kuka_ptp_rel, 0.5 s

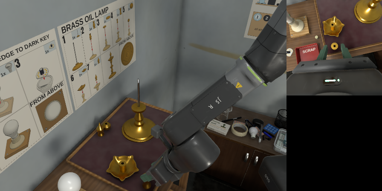R joints 5 39 99 120 -25 91, 548 -88 89, 41 -40 -82, -69 -72 0, 44. Torso joints 415. Camera 615 351 693, -9 -80 -59, -99 11 0

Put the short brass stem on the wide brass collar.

PTP_REL {A1 -0.10, A2 1.97, A3 -0.72, A4 -2.43, A5 0.54, A6 2.74}
